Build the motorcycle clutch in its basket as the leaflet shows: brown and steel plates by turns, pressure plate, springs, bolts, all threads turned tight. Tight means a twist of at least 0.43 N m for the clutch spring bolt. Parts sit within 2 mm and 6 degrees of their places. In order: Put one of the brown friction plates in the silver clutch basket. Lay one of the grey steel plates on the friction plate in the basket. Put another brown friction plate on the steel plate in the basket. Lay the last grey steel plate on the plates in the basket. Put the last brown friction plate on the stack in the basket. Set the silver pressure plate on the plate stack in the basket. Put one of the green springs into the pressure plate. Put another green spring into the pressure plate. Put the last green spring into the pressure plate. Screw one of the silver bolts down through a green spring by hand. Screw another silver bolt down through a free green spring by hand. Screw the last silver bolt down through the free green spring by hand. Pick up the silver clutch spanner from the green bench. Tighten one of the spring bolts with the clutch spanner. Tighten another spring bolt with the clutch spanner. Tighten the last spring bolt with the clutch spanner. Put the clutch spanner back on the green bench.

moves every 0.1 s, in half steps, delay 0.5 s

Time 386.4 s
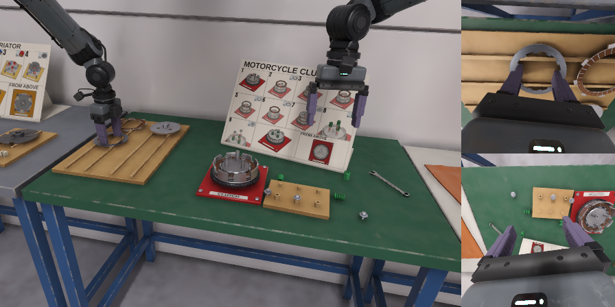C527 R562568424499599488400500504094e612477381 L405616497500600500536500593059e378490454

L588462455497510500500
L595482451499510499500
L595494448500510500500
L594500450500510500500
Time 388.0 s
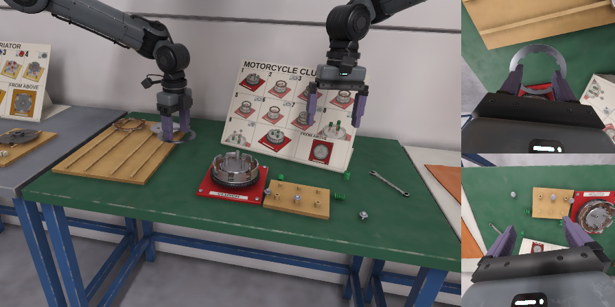C527 R562568424499599488400500504094e612477381 L468596465500600500556500583059e394502448

L575500460500508500500
L560498469501506499500
L535498482501504499500
L517500492
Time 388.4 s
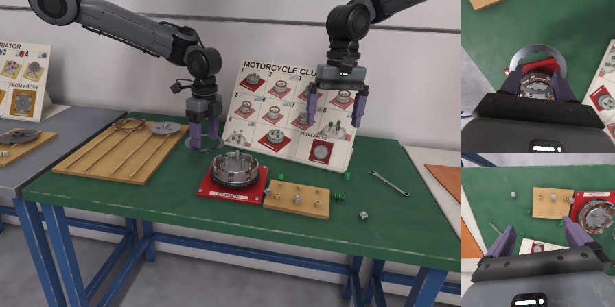C527 R562568424499599488400500504094e612477381 L489596453500600500562500579059e410507446

hold
hold
hold
hold
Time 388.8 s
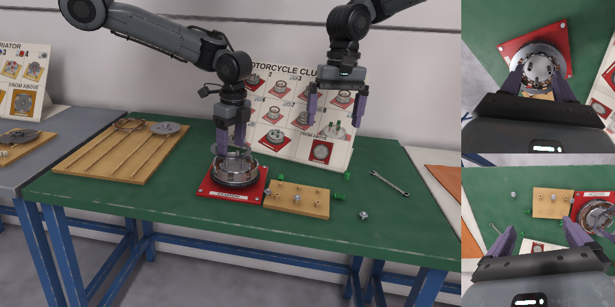C527 R562568424499599488400500504094e612477381 L505596445499600500566500575059e425509445

hold
L500512500
L500526500
L500534500500502500500
L500536500
L500530500
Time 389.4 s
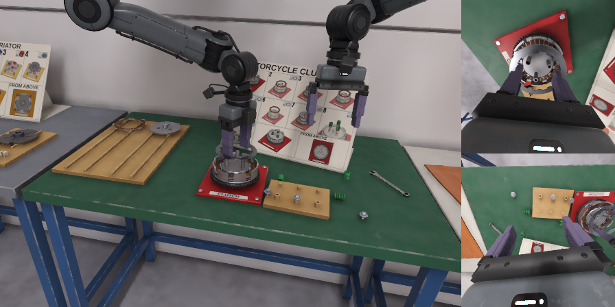C527 R562568424499599488400500504094e612477381 L508596444500600500567500574059e427509445

L500518500
L500508500
hold
hold
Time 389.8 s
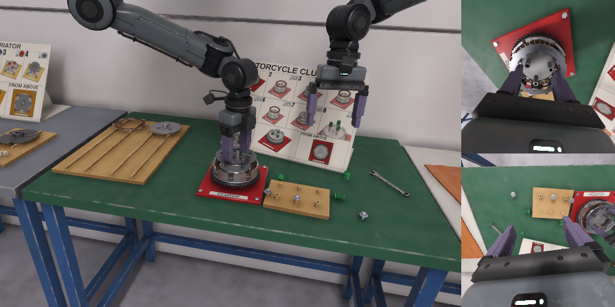C527 R562568424499599488400500504094e612477381 L508601443500600500567500574059e429509446

L500498500500500500495
hold
hold
hold
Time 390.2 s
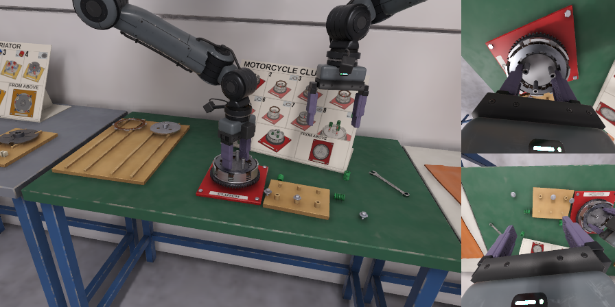C527 R562568424499599488400500504094e612477381 L508606443500600500568500574059e431508447

hold
hold
hold
hold
L500488500500500500503
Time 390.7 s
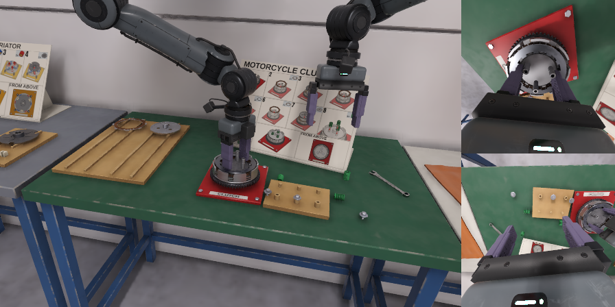C527 R562568424499599488400500504094e612477381 L508606443500600500568500574055e431508447

L500474500
L499458501
L496452504500500500497
L483462517500498500500
L464486529500494500500
L446498548501490501500
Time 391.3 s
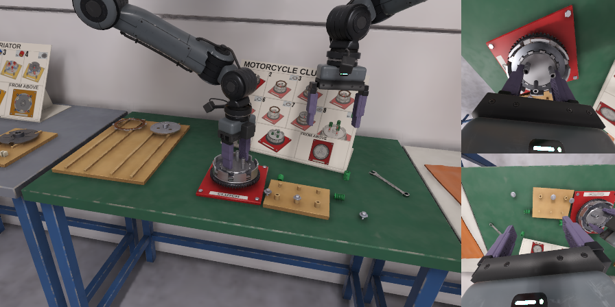C527 R562568424499599488400500504094e612477381 L508605443500600500568500574055e431508447

L433500560500490500500
L426500567500490500500
L425500569500488500500
L425502569500486500500
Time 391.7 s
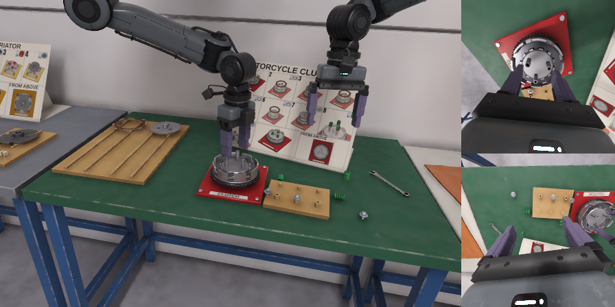C527 R562568424499599488400500504094e612477381 L507596445500600500567500574058e426509445

L423502567500488500500
L423500567499488501500
L426500567500488500500
L426500567500488500500
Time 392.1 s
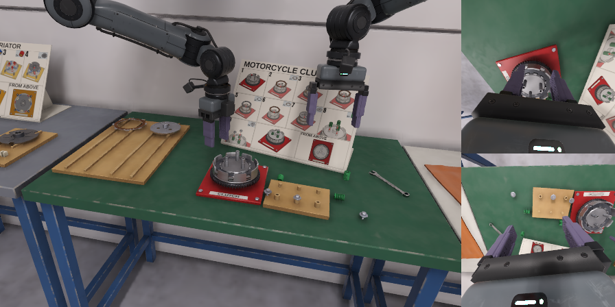C527 R562568424499599489400499504094e612477381 L493596457500600500561500579052e414508447

L425500569500488500500
L426500570500488500500
L425500569501488501500
L425500569501488501500
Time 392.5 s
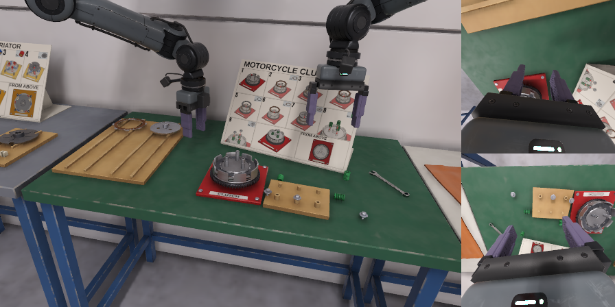C527 R562568424499599489400499504094e612477381 L476596473500600500553500585052e403504449

L423500567500488500500
L425500569500488500500
L425500569500488500500
L425500569500488500500
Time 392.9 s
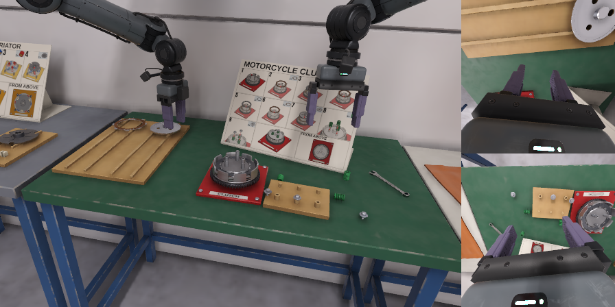C527 R562568424499599489400500504094e612477381 L459596488500600500545500589052e394500453

L425502569500488500500
L425512569500488500500
L426526567500488500500
L434546562500490500500
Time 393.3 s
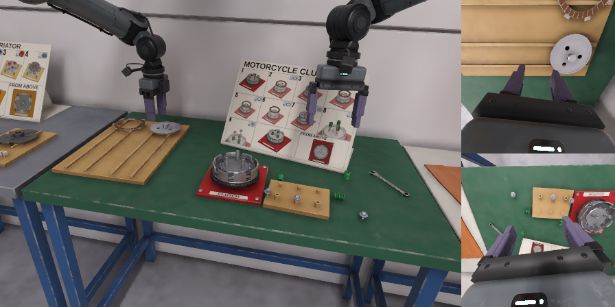C527 R562568424499599489400499504094e612477381 L442596503500600500537500593052e389496457

L446558550501490501500
L464546532
L480528517501498501500
L491514508
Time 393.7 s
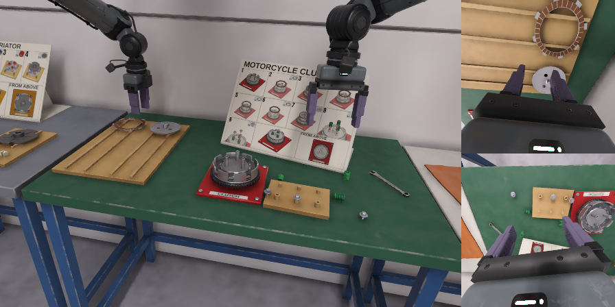C527 R562568424499599489400500504094e612477381 L425597518500600500528500596052e388492463

hold
hold
hold
L500510500
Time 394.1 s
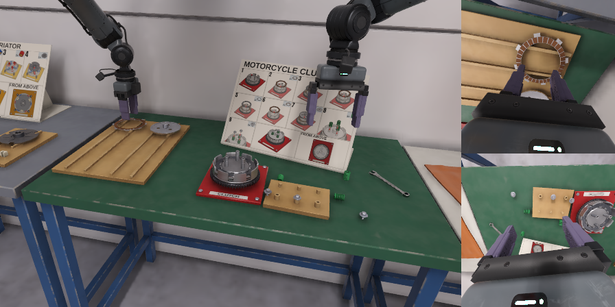C527 R562568424499599489400500504094e612477381 L413608529500600500521500598052e397491472

L500522500
L503528500
L500526500
L500516500
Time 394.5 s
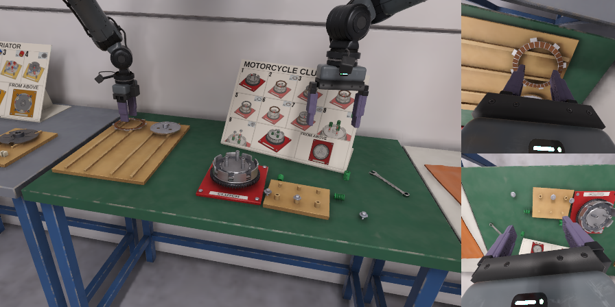C527 R562568424499599488400500504094e612477381 L412609530500600500521500598052e400491474

L500506500500500500520
L500502500
L500502500
L500502500
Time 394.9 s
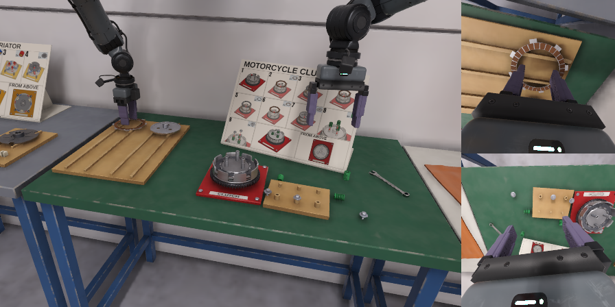C527 R562568424499599488400500504094e612477381 L412613530500600500521500598052e405491476

hold
hold
hold
hold
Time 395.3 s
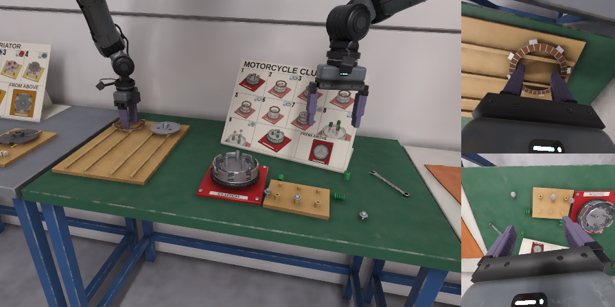C527 R562568424499599488400500504094e612477381 L412616530500600500521500598052e410491478

hold
L500488500
L501474499
L504456493
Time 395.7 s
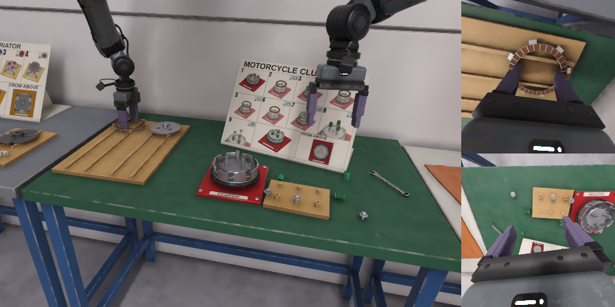C527 R562568424499599488400500504094e612477381 L412616530500600500521500598067e411491479

L516442485
L533436471499502499500
L551438452499506499500
L568452438500508500500
L575474431500508500500
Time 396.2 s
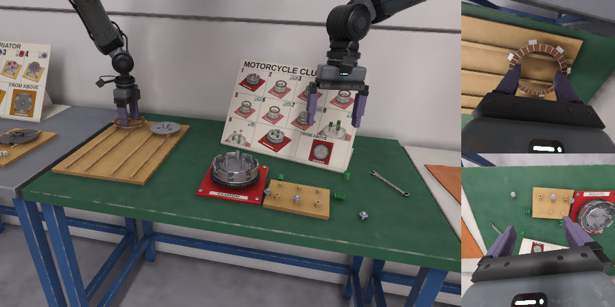C527 R562568424499599488400500504094e612477381 L412613530500600500521500598068e405491476

L581492429499508499500
L581498429499506499500
L581500429499506499500
L578502428500508500500
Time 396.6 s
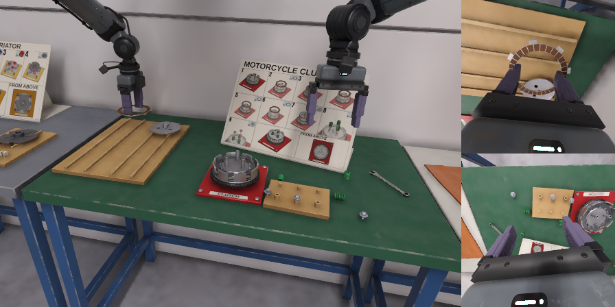C527 R562568424499599488400499504094e612477381 L421598522500600500524500597068e389491466

L580500430500508500500
L578500428500508500500
L580500430500508500500
L578502428500508500500
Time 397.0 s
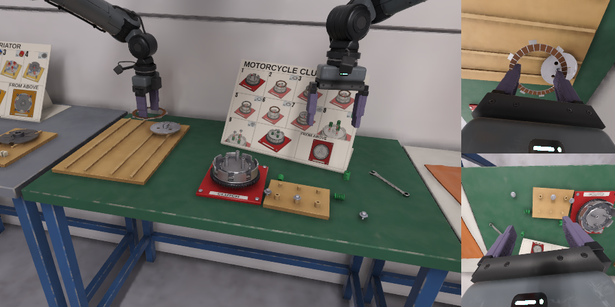C527 R562568424499599488400500504094e612477381 L439596506500600500529500596068e388494459

L580500430499508499500
L578500428499508499500
L578500428500508500500
L578500428500508500500
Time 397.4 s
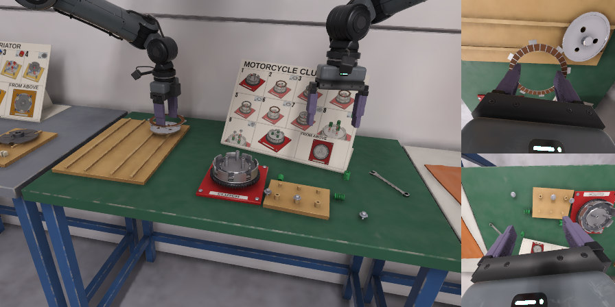C527 R562568424499599488400500504094e612477381 L456596490500600500535500594068e392499454

L580500430500508500500
L578500431500508500500
L577498430500506500500
L577498430500506500500
